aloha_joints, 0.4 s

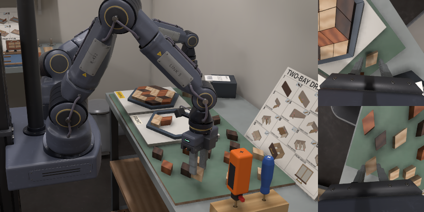R joints 9 22 -19 106 -16 45 46, 399 -390 74, 0 0 -100, 88 47 0, 33. L joints 12 61 7 46 -27 72 -49, 648 320 48, 0 0 -100, 75 66 0, 46. Torso joints 541. Base. Camera -65 -1374 707, 30 87 -38, 95 -32 3
[0.210, 1.058, 0.121, 0.800, -0.476, 1.263, -0.861, 0.42, 0.161, 0.384, -0.333, 1.853, -0.273, 0.781, 0.803, 0.30, 0.541, 0.000, 0.000, 0.000]

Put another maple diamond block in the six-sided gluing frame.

[0.210, 1.059, 0.121, 0.799, -0.476, 1.264, -0.861, 0.42, -0.081, 0.365, -0.314, 1.947, -0.333, 0.799, 1.093, 0.25, 0.541, 0.000, 0.000, 0.000]
